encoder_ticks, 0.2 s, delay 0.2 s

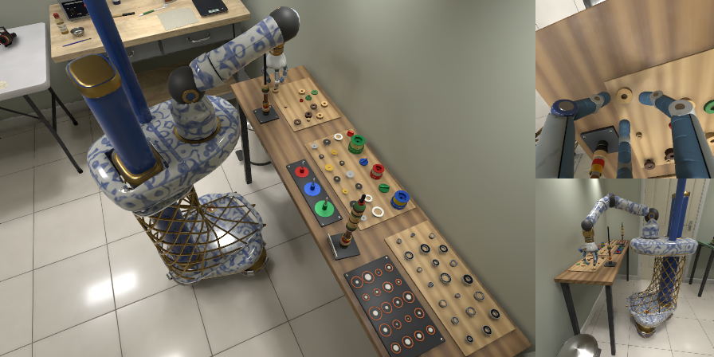R joints 19 67 55 94 -65 57 124, 536 151 841, -1 0 -100, 44 -90 -1, 47, tips 0 -31 146, 27 16 147, -28 16 147. Torso joints 587. Base. Camera -251 -774 1760, 37 46 -81, 77 -63 -1
2265,2815,2679,3115,1312,2695,3458,47,0,-31,146,27,16,147,-28,16,147,587,0,0,2048

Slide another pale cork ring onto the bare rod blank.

2267,2815,2675,3121,1308,2688,3462,47,0,-31,146,27,16,147,-28,16,147,587,0,0,2048
